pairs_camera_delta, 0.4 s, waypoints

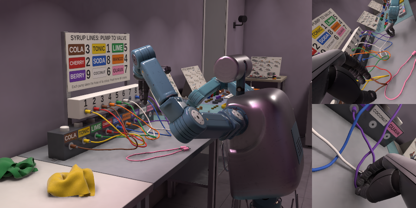R 139 141 2015, 0 98 22, -60 -17 78, 0, tips 16 44 124, 24 60 125, 6 56 125. L -45 -18 1391, 0 93 37, 16 36 -92, 25, tips 15 -27 124, 24 -67 126, 6 -67 125. Base. Camera 520, 0 -98 -18

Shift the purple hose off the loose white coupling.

R: position x=+0 y=+0 z=+0 grip=+29 thumb thumb_x=-1 thumb_y=-17 thumb_z=+1 index index_x=+0 index_y=+10 index_z=+0 middle middle_x=+0 middle_y=+16 middle_z=-1 | L: position x=+0 y=+0 z=+0 grip=-1 thumb thumb_x=+0 thumb_y=+0 thumb_z=+0 index index_x=+0 index_y=+0 index_z=+0 middle middle_x=+0 middle_y=+0 middle_z=+0 | base forward=+0 left=+0 turn_left=+0.0
